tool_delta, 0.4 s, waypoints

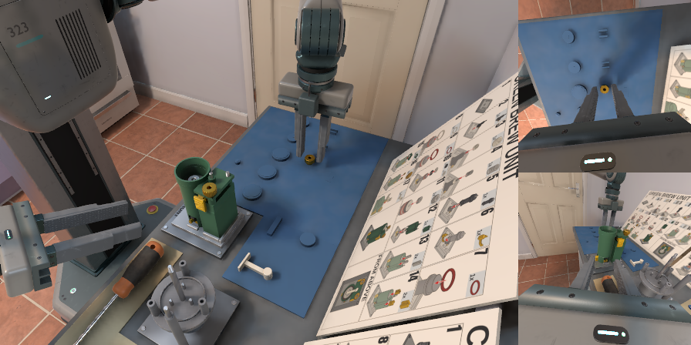R -228 439 354, 76 34 55, 59 0 -81, 46. L 87 507 577, 0 100 0, 90 0 -43, 33. Camera 538, -3 70 72, 100 4 0

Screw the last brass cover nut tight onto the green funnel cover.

R499500499499499500500 L499500508500500501500
